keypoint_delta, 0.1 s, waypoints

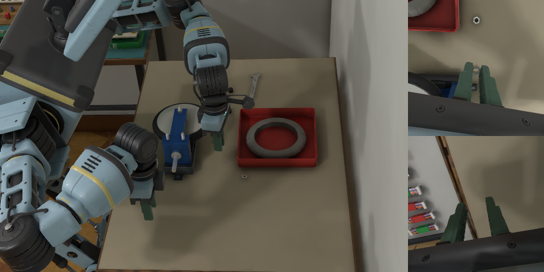R -225 1155 1064, 0 100 0, 10 0 99, 30. L -63 1194 1316, 1 100 0, -26 0 -97, 12. Base. Camera 1322, -6 66 75, 100 9 0

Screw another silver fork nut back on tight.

R500500500499499501500499501 L444458528519500515482500488 B500500500
